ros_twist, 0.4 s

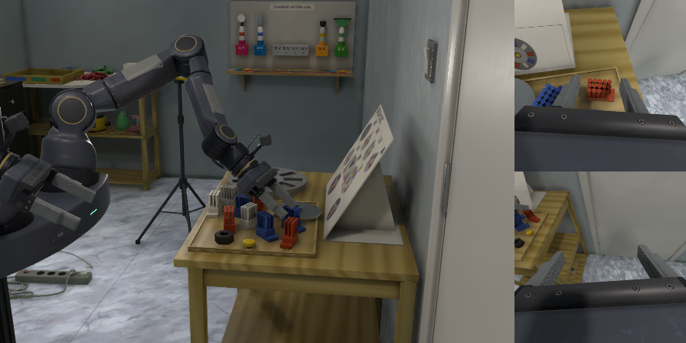R 375 -306 247, 82 27 -50, 31 -95 0, 110. L 630 157 98, 76 -10 -64, -13 -99 0, 59. Base. Camera 879 -1098 591, -24 92 -30, 97 25 0

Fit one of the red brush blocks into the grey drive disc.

right_twist: {linear: {x: 0.000, y: 0.000, z: 0.000}, angular: {x: 0.00, y: 0.00, z: 0.00}}
right_gripper: {position: 0.110}
left_twist: {linear: {x: 0.004, y: -0.001, z: -0.012}, angular: {x: 0.00, y: 0.00, z: 0.00}}
left_gripper: {position: 0.059}
cmd_vel: {linear: {x: 0.000, y: 0.000}, angular: {z: 0.000}}
